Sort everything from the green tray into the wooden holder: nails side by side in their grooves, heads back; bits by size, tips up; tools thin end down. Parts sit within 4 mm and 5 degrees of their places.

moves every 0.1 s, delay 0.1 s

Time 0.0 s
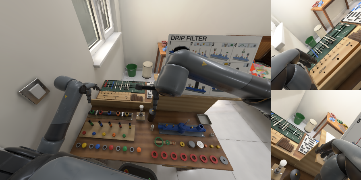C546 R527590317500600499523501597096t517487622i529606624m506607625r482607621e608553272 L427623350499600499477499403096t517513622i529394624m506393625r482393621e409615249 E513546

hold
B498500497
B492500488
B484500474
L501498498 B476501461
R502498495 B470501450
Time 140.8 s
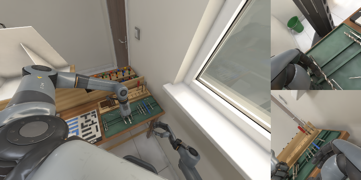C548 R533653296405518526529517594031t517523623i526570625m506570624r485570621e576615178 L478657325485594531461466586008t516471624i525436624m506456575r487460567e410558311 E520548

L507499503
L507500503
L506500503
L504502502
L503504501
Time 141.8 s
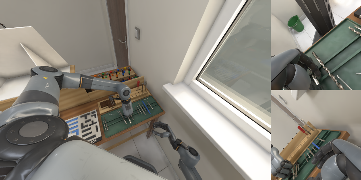C548 R533653296405518526529517594031t517523623i526570625m506570624r485570621e576615177 L482660327485594531461466586008t516471624i525436624m506456575r487460567e413561312 E520548

L493500497
L494500497
L496500498
L497500499
L498500499
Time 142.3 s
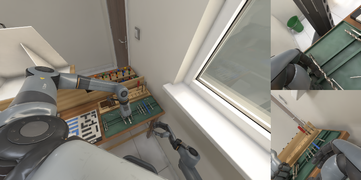C548 R533653296405518526529517594031t517523623i526570625m506570624r485570621e576615177 L479660325485594531461466586008t516471624i525436624m506456575r487460567e411560311 E520548

hold
hold
hold
L501494502
L504487503499499500500
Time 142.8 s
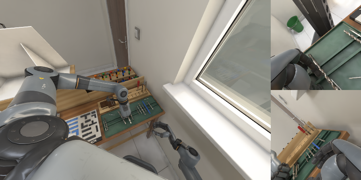C548 R533653296405518526529517594031t517523623i526570625m506570624r485570621e576615177 L478660325485594531461466586008t516471624i525436624m506456575r487460567e411560311 E520548

L510477505498499501500
L517472505497500502500
L523480503499500500500
L523491502501500498500
L514501501502500498500
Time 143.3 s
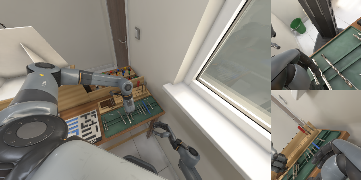C548 R533653296405517526529517594031t517523623i526570625m506570624r485570621e576615177 L486649327485595529461468586008t516471624i525436624m506456575r487460567e413557313 E520548

L504507501
L499506500
hold
hold
hold
L500507500
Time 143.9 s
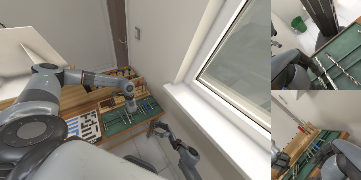C548 R533653296405518526529517594031t517523623i526570625m506570624r485570621e576615177 L489651328486594530460467586008t516471624i525436624m506456575r487460567e416559314 E520548

L500513500e506503503
L501515500500501501500e507506503
L501514501e506508502
L500511499e503504501
L500506499e500501500
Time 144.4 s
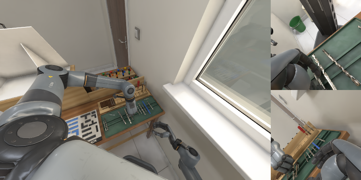C548 R533653296405518526529517594031t517523623i526570625m506570624r485570621e576615177 L489657328485594530461466586008t516471624i525436624m506456575r487460567e418562315 E520548

L499502500
L497501499
L496500498
L495500497
L495500497
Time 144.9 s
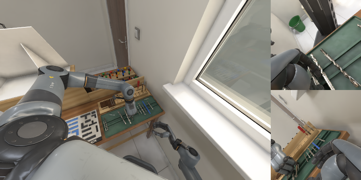C548 R533653296405518526529517594031t517523623i526570625m506570624r485570621e576615177 L488659327485594530461466586008t516471624i525436624m506456575r487460567e418562315 E520548

L496500498
L497500499
hold
hold
hold
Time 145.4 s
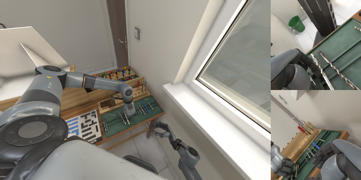C548 R533653296405518526529517594031t517523623i526570625m506570624r485570621e576615178 L486659326485594530461466586008t516471624i525436624m506456575r487460567e416561314 E520548

L500494499
L499487499500501500500
L498484499497508502500
L497485497494516505500t501497500i500501500
L497487496493523508500t501496499
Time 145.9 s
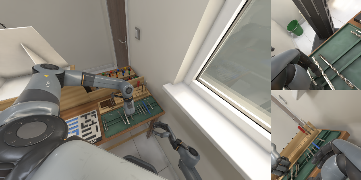C548 R533653296405518526529517594031t517523623i526570625m506570624r485570621e577615178 L485653326486595529469468590008t516471624i525436624m506456575r487460567e416559314 E520548

L496491496493528511500t501491498i499507498m500500498r500500498
L495495495493530513500t500499500i500500501m500499500r500499500
L495498494494531514500t500495499i499504499m500500499r500500499
L496500494496531514500t499504501i500498501m500500501r500500501
L496503494497530514500t500503501
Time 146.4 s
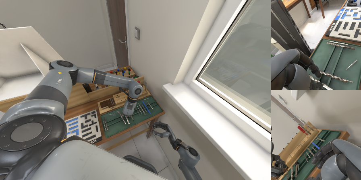C548 R533653296405518526529517594031t517523623i526570625m506570624r485570621e576615177 L483650323481595525520479596001t517466623i525439625m506456574r487459566e427559320 E520548

L496505494499529514500
L496507495500527514500
L497508496501523511500
L498507497502518508500
L498507497502511505500
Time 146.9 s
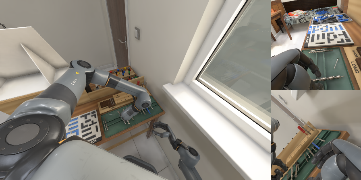C548 R533653296405517526529517594031t517523623i526570625m506570624r485570621e576615178 L480653321474590536572493569004t517468624i525439625m506456575r487460566e443561324 E520548

L499506498501505503500
L500503499500502502500
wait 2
L500500500
L500501500
L502504501
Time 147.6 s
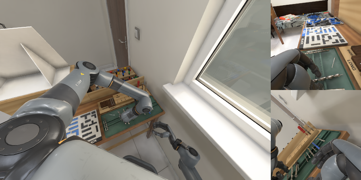C548 R533653296405518526529517594031t517523623i526570625m506570624r485570621e576615178 L480655320473588539577495563004t517469624i525439625m506456575r487460566e447563324 E520548

L504507501
L507509501500500499500
L508511502
L506511501
L502510501
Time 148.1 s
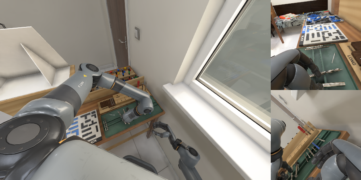C548 R533653296405518526529517594031t517523623i526570625m506570624r485570621e576615178 L483659321474588539577495563004t517469624i525439625m506456575r487460566e450566324 E520548

L500507500
L500504500
hold
Lt500496500i500502500
L500500500501497499500t500494500i500504500
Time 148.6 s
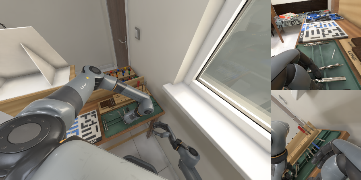C548 R533653296405518526529517594031t517523623i526570625m506570624r485570621e576615177 L483662321474588539577495563004t517469624i525439625m506456575r487460566e451568323 E520548

L500500500502494497500t500494500i500504500
L500500500502492496500t500494500i500505500
L500500500501493496500t500497499i500503499
L500500500500496498500t501492497i499508497m500500498r500500498
Lt502486494i499513494m500500497r500500497
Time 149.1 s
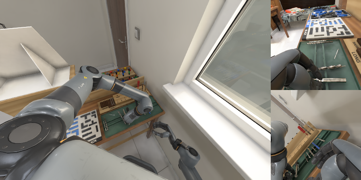C548 R533653296405518526529517594031t517523623i526570625m506570624r485570621e576615178 L484662321474588539570489571000t517464624i524442625m506456575r487460566e448568323 E520548

Lt502484494i499514494
Li499515494m500500497r500500497
Lt504485495m500500497r500500497
Lm500500497
L500499500m500500497r500500497
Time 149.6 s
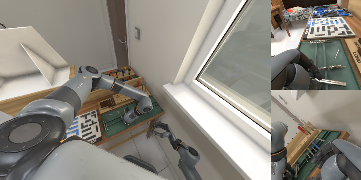C548 R533653296405517526529517594031t517523623i526570625m506570624r485570621e576615178 L483662321474589538569489572000t515462623i524443624m506456571r487460563e448568323 E520548

L500496498501498499500
L501492497501496498500m500500497r500499497
L505489498500489496500
L508486501500481493500t505486495m500500497r500499498
L510485506501476488500
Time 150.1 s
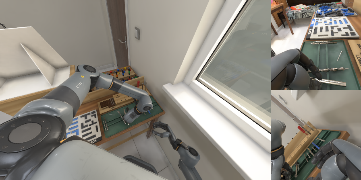C548 R533653296405517526529517594031t517523623i526570625m506570624r485570621e576615178 L484659320474589537562486577000t515462623i524443624m506456566r487459558e446566323 E520548

L512484510502474483500
L512483512502474480500m500499499r500499499
L512483514503476477500e462487491
L512484515503479475500
L512484516502480473500
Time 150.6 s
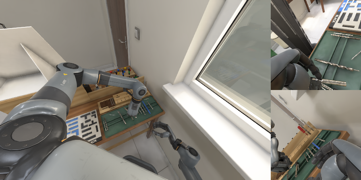C548 R533653296405517526529517594031t517523623i526570625m506570624r485570621e576615177 L491651325488594531514471595000t515462623i524443625m506455564r486458557e429561320 E520548

L511484517502481472500
L511485517502483472500
L511486518502484472500t506485495
L510487519501484471500
L510489519501484471500
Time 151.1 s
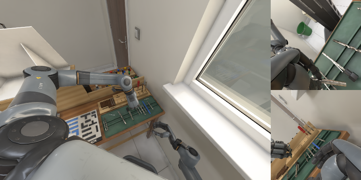C548 R533653296405518526529517594031t517523623i526570625m506570624r485570621e576615178 L499642335524590536465473590000t515462623i524443625m506455564r486458556e410560310 E520548

L510492519501483472500
L510494521501482473500
L510495522501482474500
L510497523501480475500
L510499524501478476500
